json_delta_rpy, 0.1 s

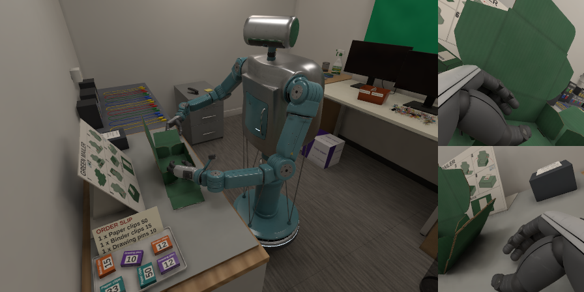R 490 -272 840, 3 91 -41, 100 -4 0, 33, tips 15 23 124, 21 70 125, 4 71 126. L 560 63 882, -3 -97 -25, -99 7 -15, 30, tips 18 -25 124, 21 -70 125, 5 -70 125. Base. Camera 719 895 1493, -33 -78 -54, -92 40 -1

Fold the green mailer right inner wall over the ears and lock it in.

{"right": {"position": {"x": 0.4, "y": 10.2, "z": 6.5}, "rotation": {"roll": -0.6, "pitch": 0.0, "yaw": -0.5}}, "left": {"grip": 0.32}}
